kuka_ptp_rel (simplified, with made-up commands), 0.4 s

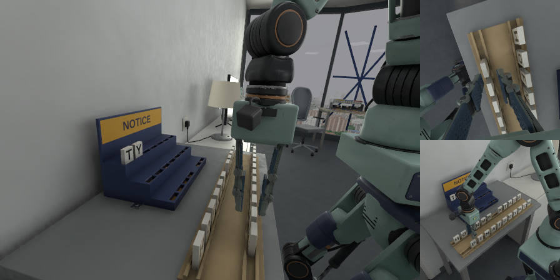R joints -36 24 -4 121 4 35 -59, 368 224 110, -1 1 -100, 100 -2 -1, 30. Torso joints 373. Base. Camera 392 544 312, 18 -94 -28, -98 -21 6

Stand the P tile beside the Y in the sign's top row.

PTP_REL {A1 -0.94, A2 2.39, A3 0.48, A4 1.42, A5 0.39, A6 -3.85, A7 0.94}
